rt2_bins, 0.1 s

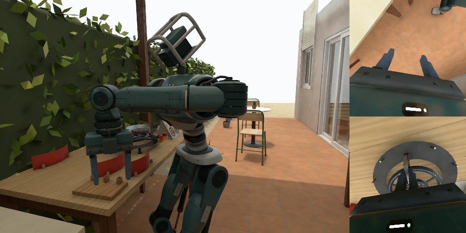R 239 -735 156, 0 1 -100, -71 -70 0, 7. L 441 370 231, 0 0 -100, -99 14 0, 70. Base. Camera 520 912 471, -44 -89 -16, -89 45 -3

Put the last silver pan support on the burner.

0 127 129 127 128 128 128 255 128 128 128 128 128 128 94 128 128 128
